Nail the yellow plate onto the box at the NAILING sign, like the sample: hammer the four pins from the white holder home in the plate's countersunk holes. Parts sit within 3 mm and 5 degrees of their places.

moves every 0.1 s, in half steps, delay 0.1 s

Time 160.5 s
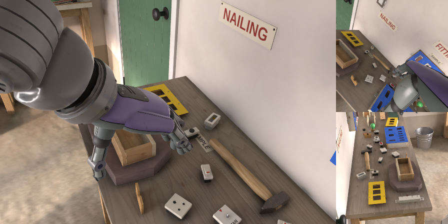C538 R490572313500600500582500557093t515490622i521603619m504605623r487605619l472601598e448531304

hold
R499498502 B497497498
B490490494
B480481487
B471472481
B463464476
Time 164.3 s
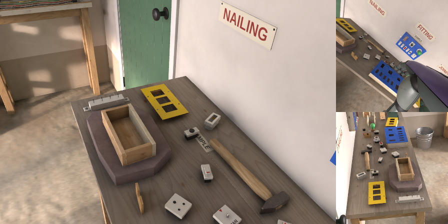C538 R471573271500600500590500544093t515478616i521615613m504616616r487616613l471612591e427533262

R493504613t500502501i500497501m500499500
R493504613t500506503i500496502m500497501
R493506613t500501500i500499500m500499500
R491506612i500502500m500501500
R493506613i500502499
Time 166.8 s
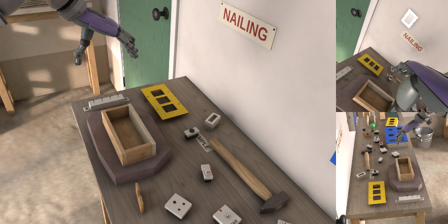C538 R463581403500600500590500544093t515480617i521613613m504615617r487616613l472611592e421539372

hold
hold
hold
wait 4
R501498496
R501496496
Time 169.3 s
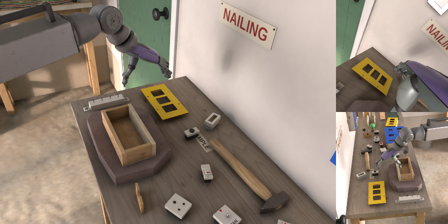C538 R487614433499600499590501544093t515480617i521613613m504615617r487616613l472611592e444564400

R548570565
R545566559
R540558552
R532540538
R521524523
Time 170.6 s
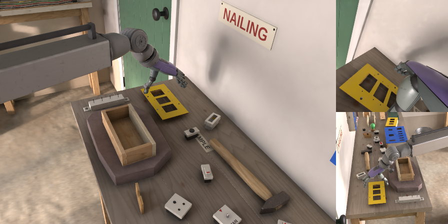C538 R500633451500600500590500544093t515480617i521613613m504615617r487616613l472611592e458582418

R498520499
R499536497500502500500
R501544496
R499544497
R499536497
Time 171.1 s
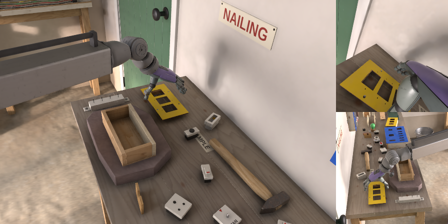C538 R500641451500600500590500543093t515480617i521613613m504615617r487616613l472611592e458588418

R499526497
R499518497
R499510497
hold
hold
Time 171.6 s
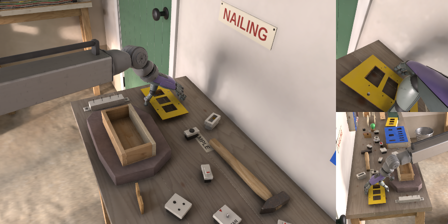C538 R500647451500600500590500543093t515480617i521613613m504615617r487616613l472611592e458594418

hold
Rt500503502i500497502m500496502r500497502l500497502
Rt500507504i500494504m500493504r500494504l500494505
Rt500510505i500491505m500490505r500491506l500491506
Rt500509504i500490505m500489504r500490504l500491506
Ri500490504m500489502r500489502l500491505
Rt500505501m500490501r500489501l500493504
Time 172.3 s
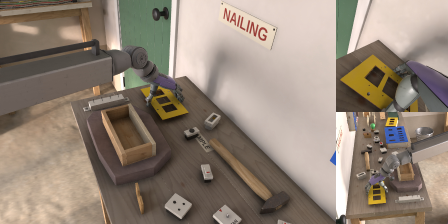C538 R500647451500600500590500543093t515489621i521605618m504605622r488607619l472602598e458594418

Rt500497498i500501500m500499501r500496500l500498501
Rt500506500i500500499m500500501
Rt500516502i500497501m500500501
Ri500493501m500495500r500496501
Ri500490503m500491500r500494502l500499501
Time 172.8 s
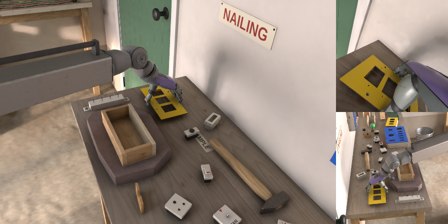C538 R500647451500600500590500543093t516490621i521603619m504602623r487601619l472597600e458594418

Rt498515503i500485504m500486500r500492502l501497502
Rt497515502r501493502l501496502
Rt497517502i500487503m501489500r501495501
Rt497519502i500490502m501492500r501498500
hold
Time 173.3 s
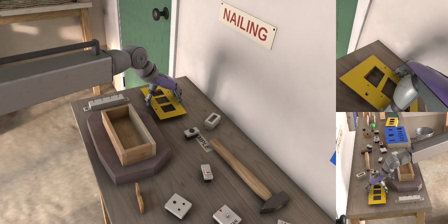C538 R500647451500600500590500543093t517489622i521601620m504599623r487599620l472594602e458594418

hold
R498486499r500496501
R499472497
R498450489
R496432481
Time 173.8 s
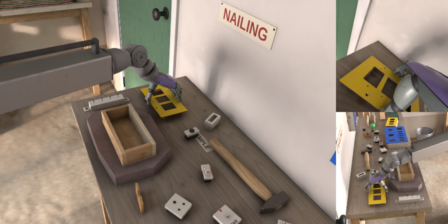C538 R500645451500600500590500543093t515490622i521601620m504600623r488600619l472594602e458592418

R493414464
R489410447
R487412432
R484422422
R481440409
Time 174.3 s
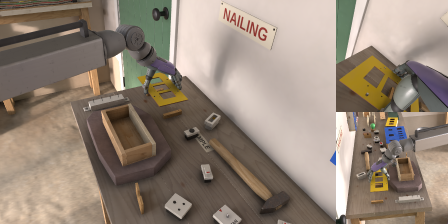C538 R498626442500600500590500543093t515490622i521601620m504600623r487600619l472594602e456576409

R479460400
R479478393
R479490390
R479498398t498517502m500490501
R481498409
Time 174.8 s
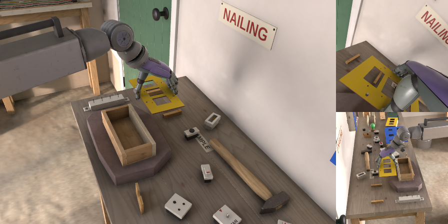C538 R493617417500600500590500543093t515490622i521601620m504600623r487600619l472594602e450569387

R486498434
R493498457
R497498479
R498498492
hold
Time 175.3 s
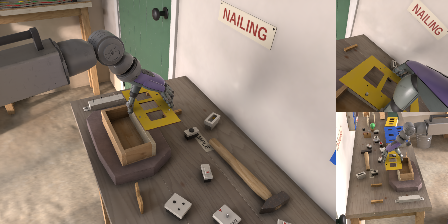C538 R491617403500600500590500543093t515489621i521601620m504599623r487600619l472594602e446569373

hold
hold
hold
hold
R492500495
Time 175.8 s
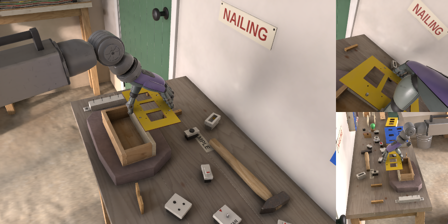C538 R490617403500600500590500543093t515489621i521601620m504599623r487600619l472594602e446569373

R481504490502498501500
R463512480
R449518471504498501500
R440522468504498501500
R441524466504498501500
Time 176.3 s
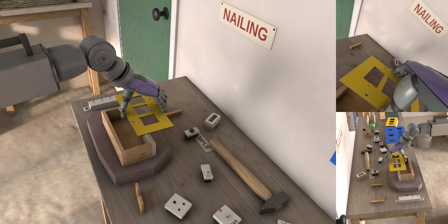C538 R484620400500600501590500544093t515489621i521601620m504599623r487600619l472594602e440571370

R453528474
R470530483502498501500
R488524492
R498516496
R501508498
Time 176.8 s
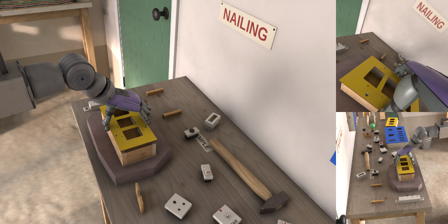C538 R474627395499600504589499546093t515489621i521601620m504599623r487600619l472594602e431577363

Rt497516502r501495501
hold
hold
hold
hold
hold
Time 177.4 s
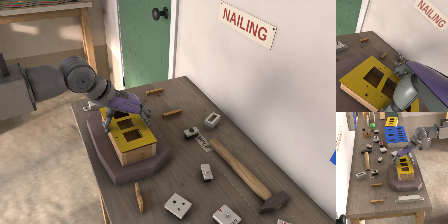C538 R475628395499600503589499546093t515489621i521601620m504599623r488600619l472594602e431578363

R498500499503502499500
R498504499t499516502
R498506499
R499504497
hold
hold
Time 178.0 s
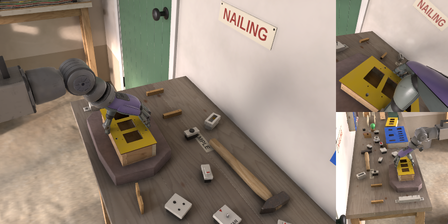C538 R475629395499600505589499545093t515489621i521601620m504599623r488600619l472594602e431580363

Rt499508501i500495501m500495500r500498501
Rt499500500i499500500m500501500r499500500
Rt500499500i500501500r500501500
Rt500499499i500501499l500501500
Rt500499499m500501500r501501500l500502499
Rt500499499i500501499r500501500
Rt498496497i500505497m500505499r500502500l500504498
Rt500492495i500510494m500512495r500511496l499509495
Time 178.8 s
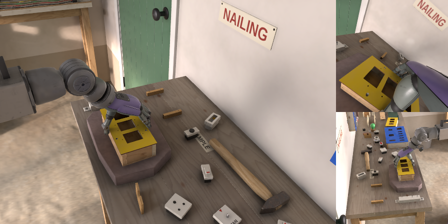C538 R475630395499600505589499545093t515486620i521603618m504602623r488602619l472595602e431580363

Rt502493496i500510494m500513494r500511495l499512493
Rt499497498i500506497r500510495l500509494
Rt500499500
Rl500505496
hold
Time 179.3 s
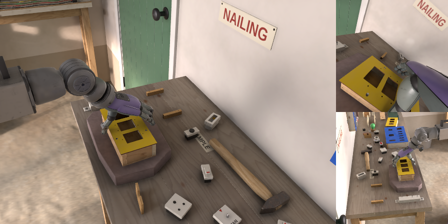C538 R475630395499600505589499545093t515480616i521613613m504615617r488615614l472607594e431580363

hold
R498488499
R498476499497502501500
R498458499496502499500
R500448500494502498500
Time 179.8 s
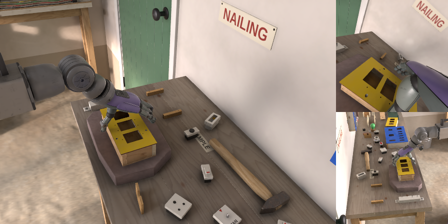C538 R474627395499600503590499544093t515479617i521613613m504615617r488615614l472611591e430578363

R498450499494502498500
R499464497
R499482497
hold
hold
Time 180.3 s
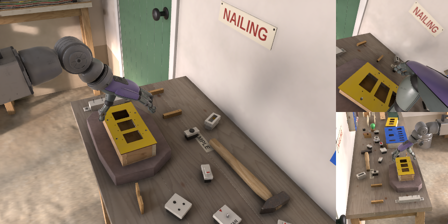C538 R474618395500600500590500543093t515479617i521613613m504615617r488615614l472611591e430570365

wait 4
Rt500501500m500499500
Rt500503502i498498502m500484503r500493503l500499501
Rt501506503i496494504m500455500r499470505l501483510
Rt502508505i495491505m501436485r501433490l504453511
Rt501508504i496492504m502440469r503429469l508432492
Rr504450464l509441472
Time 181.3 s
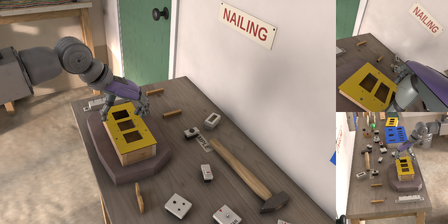C538 R474618395500600500590500543083t516486620i517607617m504561612r487567615l474580604e430570365

Rr502479472l507468473
Rt499501500m501495493r501494487l503490484
Rr501498493l502498496
R501490498t499504500i500497501m500499498l502498494
R500480500t500507500i500494502
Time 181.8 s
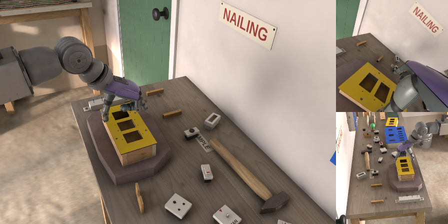C538 R474618395500600500590500543064t516490622i516603619m506536588r491532579l480534576e430570365

R493468507493498496500t500510500i500491503
R481460521485498490500t500510500i500490503
R470464535476498486500t499510496i499490498
R464480543470496483500t499511489i499490491
R461494549467496481500t500510487i500490485
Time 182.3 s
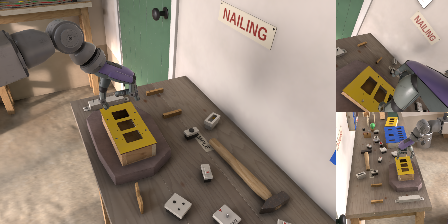C538 R471611400507599489590499544043t515505620i515589621m506537587r492532578l481532571e426564372

R464500548467496478500t501508489i502490486
R463500550468496479500t501508492i502490491
R461500549468496479500t501509495i501489497
R461502549467496481500t501510496i501490499
R462502547465496480500t501511498i501490499
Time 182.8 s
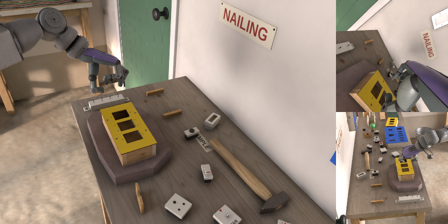C538 R462611411525589462588496548020t516520605i517573606m506536587r492532578l481532571e413567392

R462502547465496480500t501511499i501490499
R463502545468496479500t501509500i501495500
R462506547468496479500t500506500i500495500
R462508547467496481500t500502500i500499500
R462516547467496481500t500498498i501494497m500499498r500499499l501500498
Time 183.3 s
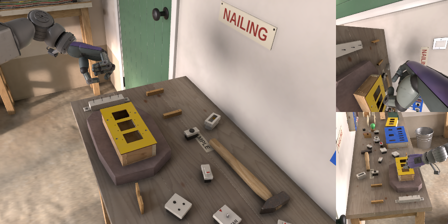C538 R453611423541569440585495552001t517534604i518562605m506536587r492532578l481532571e400574412

R461526549467496481500t500496500i500498499m501500500r499500500l501500500
R461546549470496480500t500500501m500500501
R462562547473496482500t500503501m500500501r500500501
R465574542477496485500t500503500i500499500
R468576538477498487500t500506496i501494496m500499497r500499497l501500498
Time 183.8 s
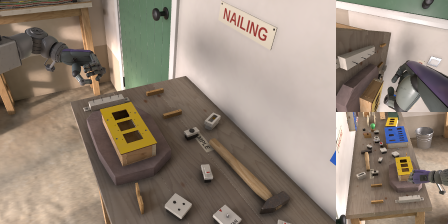C538 R445621435552544427583496556000t517533605i519560604m506536587r491532578l481532571e388591429

R475566531481498490500t500502499i500501500m500501500r500500499l501500500
R481546521488498492500t500501500i500502501m500501500
R489526509493500496500r500500501
R495508504498500499500t500499501
R498500499
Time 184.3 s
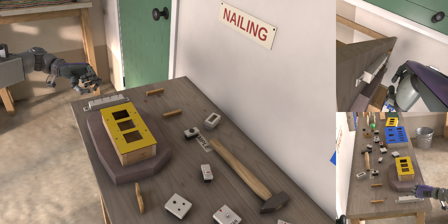C538 R440633441556530423582497557000t517536604i519560604m506537586r492531578l482532571e382609439

hold
hold
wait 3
R501506498
R501516498
R501528498
